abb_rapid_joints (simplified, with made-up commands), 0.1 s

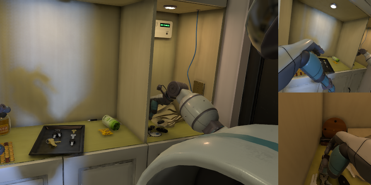R joints 68 30 -11 68 45 -73 24, 941 -383 1097, 13 45 -88, 97 -25 2, 9, tips 25 37 133, 26 77 136, 9 55 83. L joints 43 35 14 106 91 -76 13, 674 311 1258, 8 -83 -55, -89 19 -42, 119, tips 21 14 152, 30 -130 154, 6 -130 154. Torso joints 527. Camera -22 355 1516, 79 -57 -22, -57 -82 6
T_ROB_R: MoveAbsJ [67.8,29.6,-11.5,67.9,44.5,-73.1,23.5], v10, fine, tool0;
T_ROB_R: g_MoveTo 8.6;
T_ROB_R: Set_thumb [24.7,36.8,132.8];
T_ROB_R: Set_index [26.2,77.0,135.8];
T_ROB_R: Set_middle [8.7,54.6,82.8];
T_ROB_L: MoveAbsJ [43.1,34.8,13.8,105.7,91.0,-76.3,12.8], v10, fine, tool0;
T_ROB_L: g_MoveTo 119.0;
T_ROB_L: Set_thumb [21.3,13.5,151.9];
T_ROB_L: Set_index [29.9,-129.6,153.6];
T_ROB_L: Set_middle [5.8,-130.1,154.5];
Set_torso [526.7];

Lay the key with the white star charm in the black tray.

T_ROB_R: MoveAbsJ [68.9,30.2,-11.3,68.5,44.9,-74.9,23.8], v150, fine, tool0;
T_ROB_R: g_MoveTo 0.0;
T_ROB_R: Set_thumb [24.7,39.6,131.9];
T_ROB_R: Set_index [26.3,74.8,134.5];
T_ROB_R: Set_middle [8.8,54.6,83.0];
